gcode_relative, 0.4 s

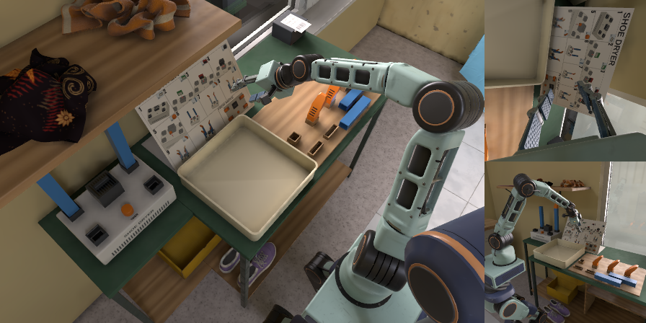R 616 -211 252, 68 6 -73, 64 44 63, 60. Base. Camera 96 402 1095, 36 -41 -84, -75 -66 0

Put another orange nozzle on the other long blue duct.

G91 G1 X-40.0 Y-79.3 Z-32.2 A2.2 B13.4 C-7.0 S59.8
